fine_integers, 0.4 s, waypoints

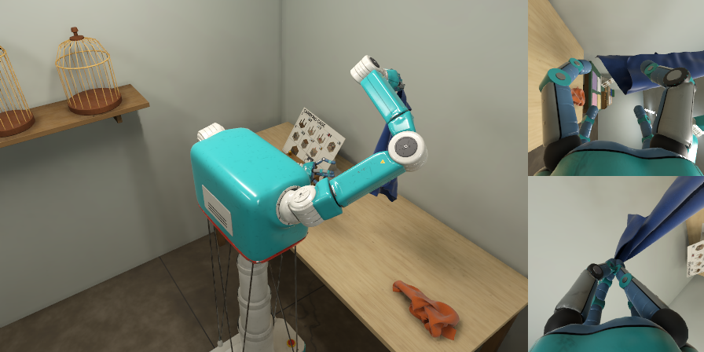R 522 -159 787, 87 3 -49, -12 98 -16, 0, tips 0 -6 125, 3 0 126, 0 7 124, -7 0 125. L 450 43 340, 65 -76 -1, 52 43 74, 85, tips 0 49 123, 49 0 123, 0 -49 123, -49 0 123. Base. Camera -576 -939 1353, 46 67 -59, 81 -58 -2
52238,-15902,78689,-2250,20751,-882,0,0,-570,12547,281,0,12638,0,724,12356,-729,0,12482,44994,4266,33991,11815,10436,-335,8460,0,4894,12284,4916,0,12322,0,-4906,12301,-4904,0,12329,0,0,0

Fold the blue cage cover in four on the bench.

52549,-10188,80615,-2256,20735,-881,0,0,2236,10486,-3617,0,9549,0,-2495,9674,2699,0,9557,47135,3235,32015,9994,11028,1486,8506,0,4911,12283,4961,0,12317,0,-4886,12280,-4884,0,12308,2,1,1
